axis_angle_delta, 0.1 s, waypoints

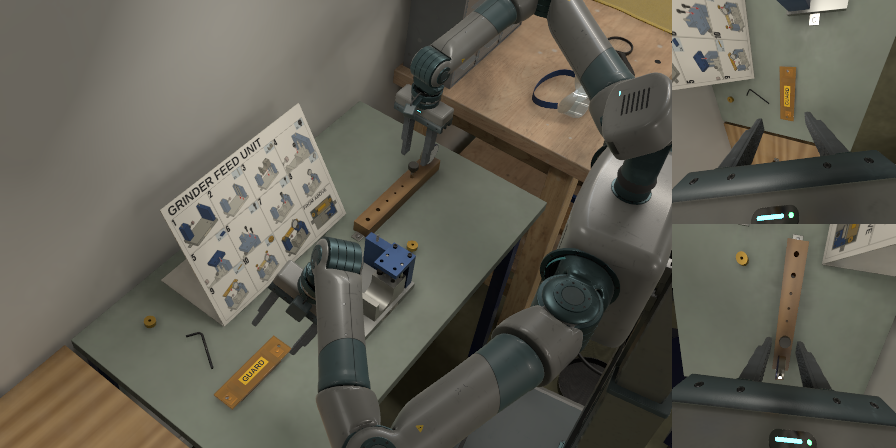R 529 -223 118, 1 1 -100, 98 -18 1, 45. L 527 409 189, 37 14 -92, -93 1 -37, 77. Camera 72 1131 1487, 28 -59 -76, -88 -48 4

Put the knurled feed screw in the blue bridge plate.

right position: 0.2 -0.7 -1.3; rotation: -0.76 0.24 0.61 0.7
left position: 0.0 0.0 0.0; rotation: 0.42 0.70 -0.58 0.5
